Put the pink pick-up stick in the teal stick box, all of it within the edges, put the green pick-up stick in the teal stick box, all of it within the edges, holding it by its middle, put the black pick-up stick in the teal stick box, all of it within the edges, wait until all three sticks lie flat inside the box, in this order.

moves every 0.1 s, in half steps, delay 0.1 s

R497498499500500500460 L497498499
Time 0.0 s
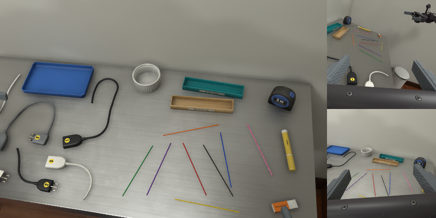C556 R525654296481521596598493521110e486579207 L378672370597513478483469406110e274622324

R500500504498500501460
R504504516496500500460 L499494498
R511508539492500497460 L499488498
R518510563487498497460 L496482497
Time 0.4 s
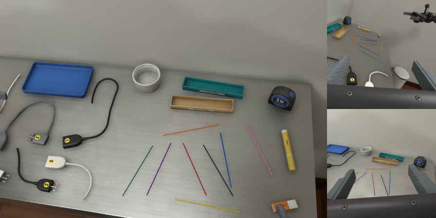C556 R526655299481524595598494521086e487579208 L378671370597513478483469406110e274622324

R523512578483498497460 L497476499
R528510587481498498460 L499472498
R528510591481498498472 L499468498
R527510589480500496500 L496464497
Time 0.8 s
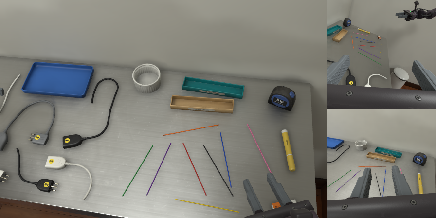C556 R532658318479536591597496524028e497577219 L378666370597513478483469406110e272620323

R527510589479500497500e534506559 L496462497
R527510589479498497500e532518560 L496462497
R527512589480498496500 L496462497
R529512589482500496500 L496460497
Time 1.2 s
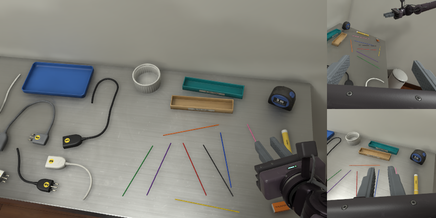C556 R539661338479550584597498526022e505579232 L378657370597513478483469406110e270618322

R528514587480500496500 L499464498
R527516585480500496500 L497468499
R522516574482498496500 L496470497
R516516559487498496500 L496474497
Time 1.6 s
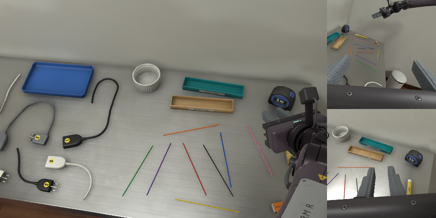C556 R545666358479562576596500527022e511586249 L378650370597513478483469406110e268615321

R511512539492500497500 L498480496
R505512520495502498500 L498488496
R501506506 L496492496
R498500501
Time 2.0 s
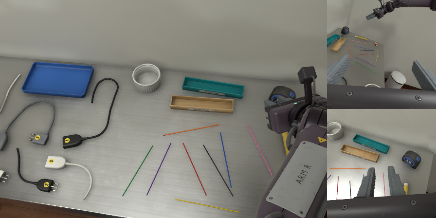C556 R548669366480567572596500527022e512592261 L378646370597513478483469406110e267614320

hold
hold
hold
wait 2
R496496496
